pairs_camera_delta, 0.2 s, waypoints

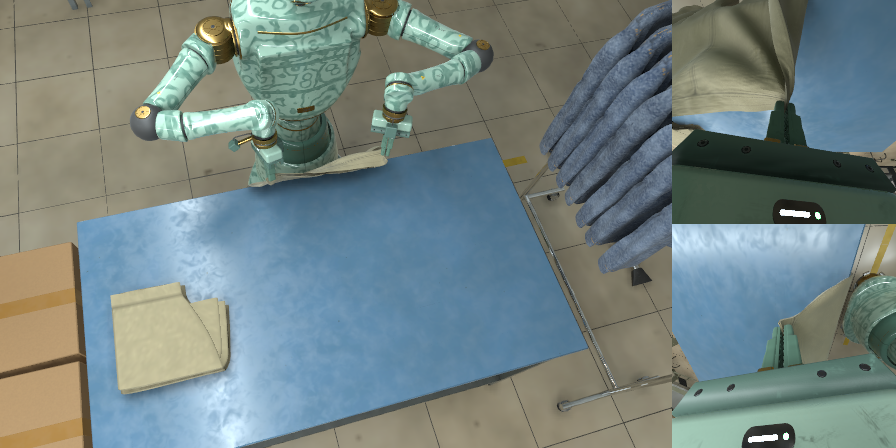R -187 -139 1493, 2 68 74, -51 -63 59, 3. L 147 -217 1546, -11 70 70, 99 17 -1, 3. Base. Camera 1497, 6 -42 -91

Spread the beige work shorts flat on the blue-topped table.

R: position x=+7 y=+37 z=+10 rotation rx=-2.8 ry=+1.6 rz=+0.2 grip=+1 | L: position x=+8 y=+37 z=+9 rotation rx=-2.1 ry=-1.2 rz=-1.8 grip=-3 | base forward=+0 left=+0 turn_left=+0.0
